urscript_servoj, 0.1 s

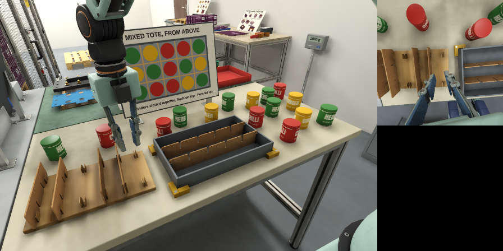R joints -23 37 3 93 -2 50 14, 512 229 117, -1 0 -100, 22 -97 0, 28. Torso joints 375. Base. Camera 36 242 436, 79 -31 -53, -38 -92 -4
servoj([-0.4047, 0.6480, 0.0515, 1.6207, -0.0377, 0.8785, 0.2433])
rq_move(203)
set_torso([0.375])
set_base([0.000, 0.000, 0.0000])

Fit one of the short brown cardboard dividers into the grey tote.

servoj([-0.4760, 0.6741, 0.0177, 1.5781, -0.0108, 0.8936, 0.4184])
